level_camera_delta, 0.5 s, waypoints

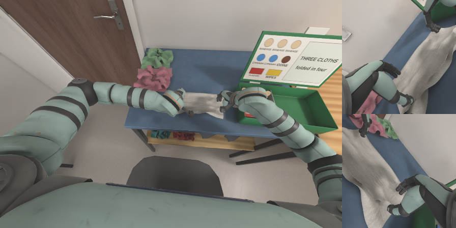R 242 490 312, 0 100 1, -6 -1 100, 38, tips 13 14 104, 18 65 105, 4 65 105. L 42 479 325, 5 99 16, -29 17 -94, 59, tips 13 -4 104, 17 -75 105, 3 -76 105. Base. Head 6 54. Camera 1340, -1 88 47, 100 1 0

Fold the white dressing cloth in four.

R500514500501500500501t500500500i500500500m500500500 L500516491508500497501t500501500i500500500m500500500 B500500500
